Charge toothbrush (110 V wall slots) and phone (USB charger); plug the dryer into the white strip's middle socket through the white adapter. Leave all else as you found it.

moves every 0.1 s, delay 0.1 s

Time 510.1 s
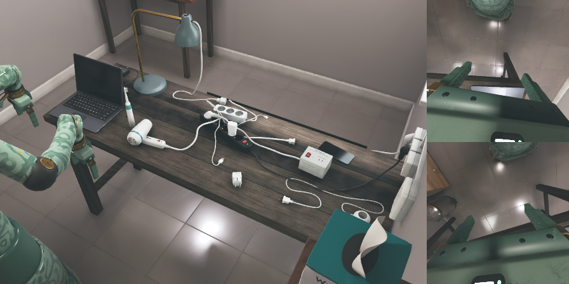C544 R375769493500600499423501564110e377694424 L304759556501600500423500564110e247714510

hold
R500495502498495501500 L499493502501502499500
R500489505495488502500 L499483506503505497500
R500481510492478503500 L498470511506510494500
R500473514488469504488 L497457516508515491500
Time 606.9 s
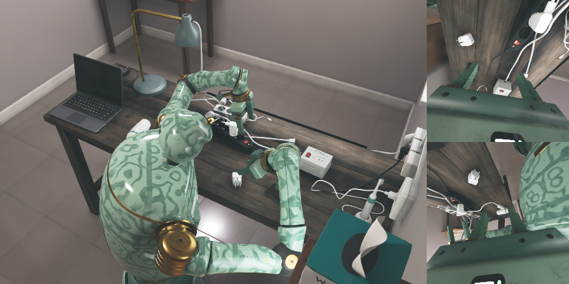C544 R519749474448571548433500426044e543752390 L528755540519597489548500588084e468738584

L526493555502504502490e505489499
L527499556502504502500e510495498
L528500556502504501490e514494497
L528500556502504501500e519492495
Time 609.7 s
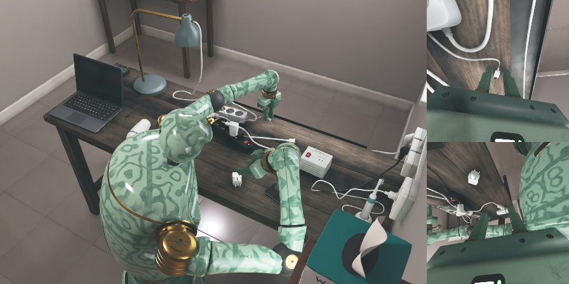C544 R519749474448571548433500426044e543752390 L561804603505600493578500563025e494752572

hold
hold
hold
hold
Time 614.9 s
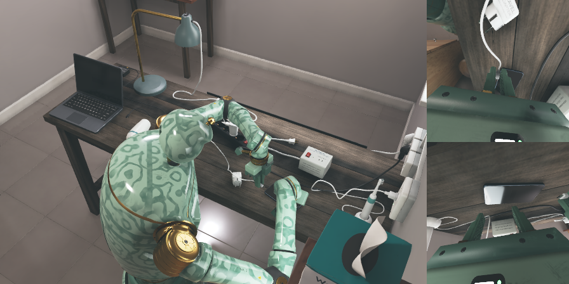C544 R569792475529582550414500550060e536773383 L538793491507600493571500570011e508752561

R501513508500501500460
R501518508500501500460
R500518506500500500478
R500514503
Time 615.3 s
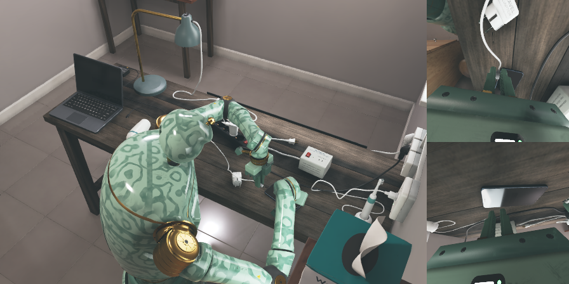C544 R569797478529582549414500551000e534776385 L538793491507600493571500570011e508752561

R500510501
R499505500
hold
hold
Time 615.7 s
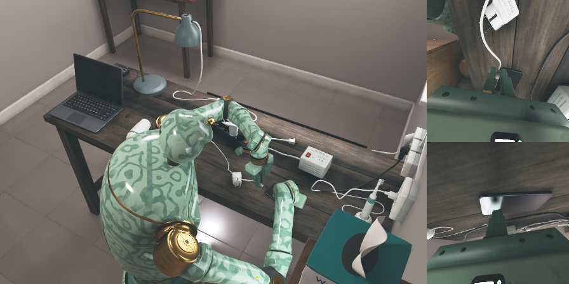C544 R569801478529582549414500551000e533778385 L538793491507600493571500570011e508752561

hold
R500501500
R500503500
R499506500
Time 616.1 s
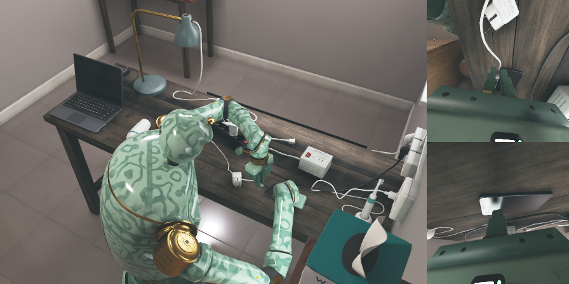C544 R569802478529582549414500551000e533778385 L538793491507600493571500570011e508752561

R499507500
R500507499
R500508499
R500510499
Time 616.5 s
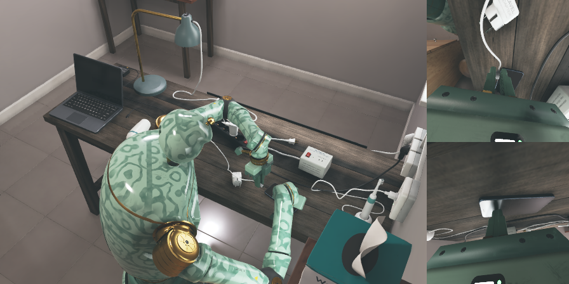C544 R569803478530581550414500551000e532779385 L537793491507600493571500570011e508752561

hold
hold
hold
L506501509501498501500
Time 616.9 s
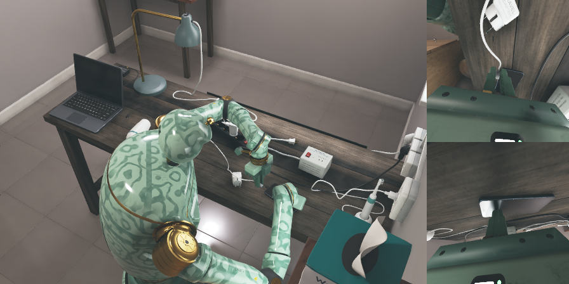C544 R569803478530581551414500551000e532779385 L537793491507600493571500570011e508752561

L511502519501497502500
L515503529501495502500
L517505532502494502500
L514511526502495502500
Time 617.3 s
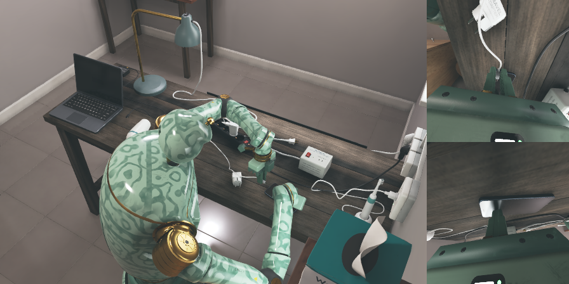C544 R569803478530581551414500551000e532779385 L542794500505600495568501574011e504751565

L508517515502497501500
L501518503
L496515494e498513496
L495511491
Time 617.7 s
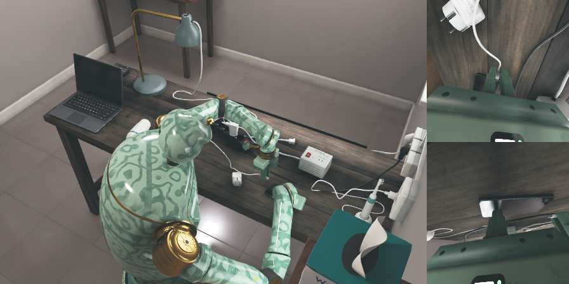C544 R569803478530581551414500551000e532779384 L545800505503600497565500576011e502755565

L495508492
L497505495
hold
hold
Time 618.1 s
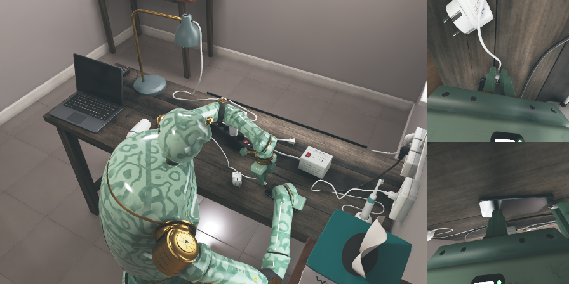C544 R569803478530581551414500551000e532779384 L543803502503600497565500576011e502757564

hold
hold
hold
L502500501
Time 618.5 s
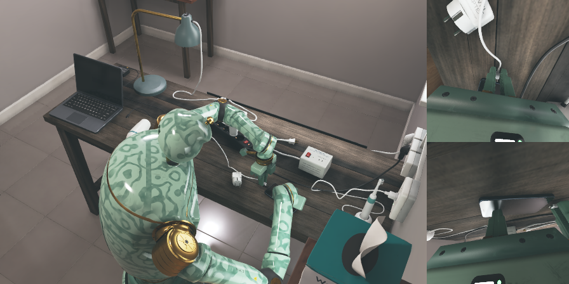C544 R569803478530581551414500551000e532779385 L543803502503600497565500576011e502757564

hold
hold
L501501500
hold
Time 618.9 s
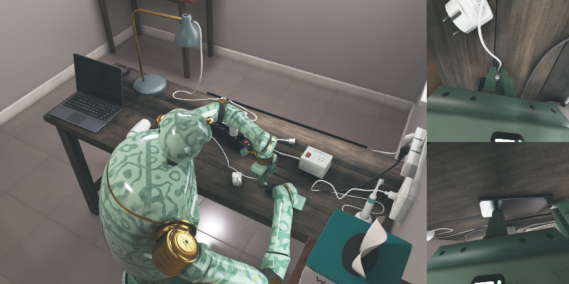C544 R569803478530581551414500551000e532779385 L543803502503600497565500576011e502757564

hold
L500502500
L500504499499499500500
L501506499
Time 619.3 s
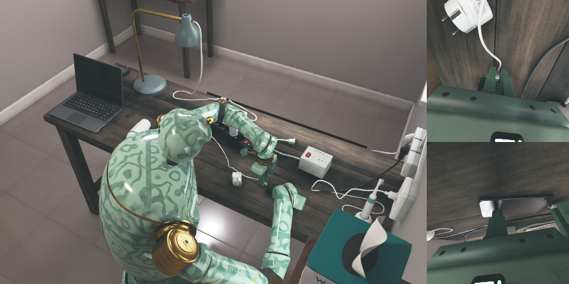C544 R569803478530581551414500551000e532779385 L543804502503600497565500576011e502758564

L501506500
L500506500
L501500500
R500511500
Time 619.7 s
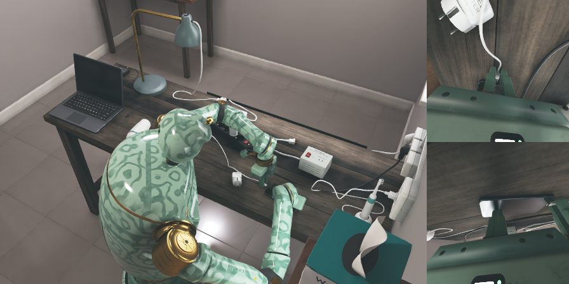C544 R569803478530581551414500551000e532779385 L543805502504600497564500577011e501759564

hold
hold
hold
hold
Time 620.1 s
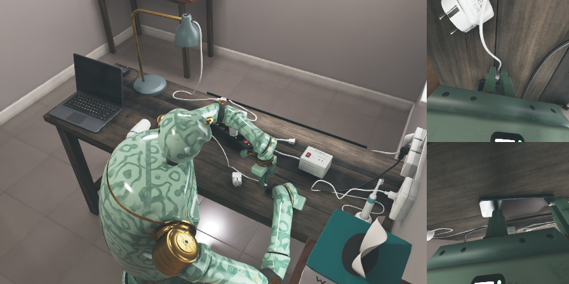C544 R569803478530581551414500551000e532779385 L543805502503600497564500577011e501759564

L500500501
hold
hold
hold
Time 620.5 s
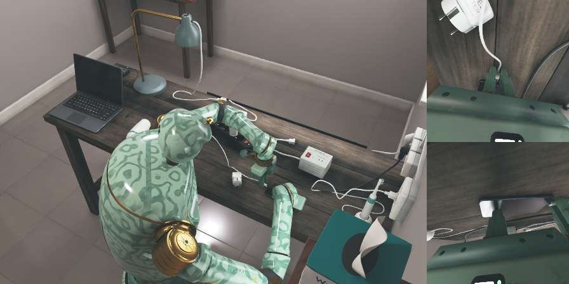C544 R569803478530581551414500551000e532779385 L543805502504600497564500577011e501759564

L502500499
L503500498501500500500
L503500498
L503500498
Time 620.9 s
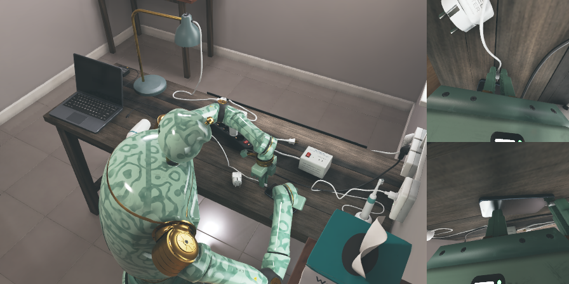C544 R569803478530581551414500551000e532779385 L544805502504600497564500577011e502758563

L503501498
hold
L502500499
L502500499
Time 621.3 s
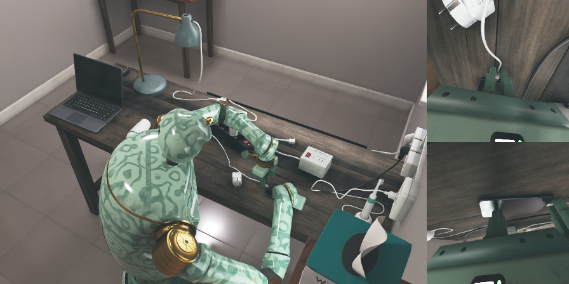C544 R569803478530581550414500551000e532779385 L544805501504600498564500577011e503759563

hold
hold
hold
hold
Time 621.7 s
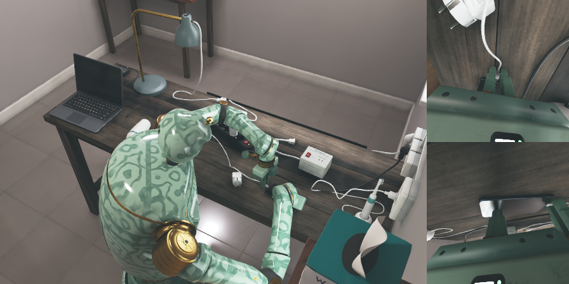C544 R569803478530581550414500551000e532779385 L544805501503600498564500577011e503758563

hold
L502500499
hold
hold
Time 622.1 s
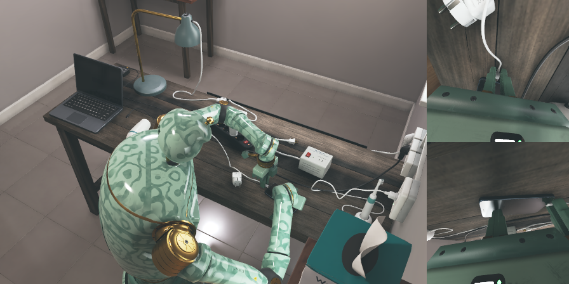C544 R569803478530581550414500551000e532779385 L544805501503600498564500577011e503758562

hold
hold
hold
hold
